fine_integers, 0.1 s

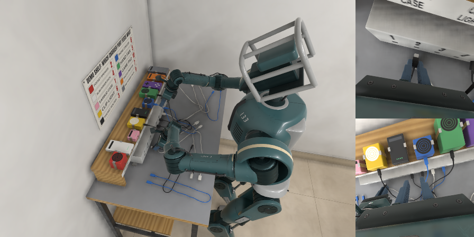R 534 -246 200, 42 -2 -91, -1 -100 1, 28. L 527 -60 30, 51 2 -86, 1 -100 -1, 15. Base. Camera 218 692 1060, 17 -69 -71, -97 -23 -1
53386,-24640,19960,30552,-180,6741,2795,52719,-6000,2959,-30128,-104,-8298,1495,0,0,0

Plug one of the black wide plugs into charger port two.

53382,-24642,19961,30551,-181,6741,2795,53076,-5810,3152,-30122,-264,-8465,40,-5,0,0
